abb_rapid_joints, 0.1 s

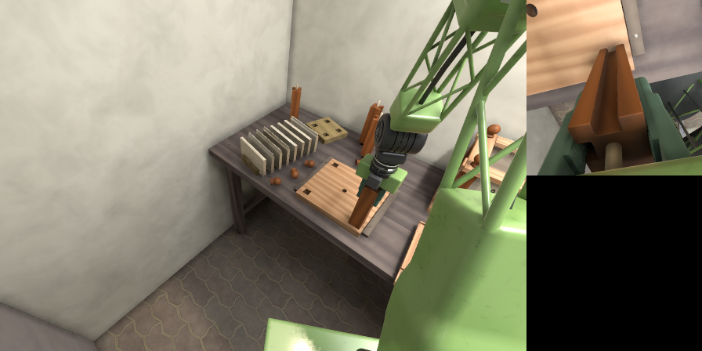R joints 3 20 142 -1 18 31, 527 -24 151, 0 0 -100, -55 -84 0, 41. Torso joints 560. Base. Camera 20 208 723, 69 12 -71, 17 -99 0
MoveAbsJ [2.9,19.7,141.8,-0.6,18.3,30.9], vmax, fine, tool0;
g_MoveTo 40.6;
Set_torso [560.1];
Set_base [0.0,0.0,0.0];

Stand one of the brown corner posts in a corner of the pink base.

MoveAbsJ [2.8,19.7,142.0,-0.6,18.0,31.0], vmax, fine, tool0;
g_MoveTo 58.8;
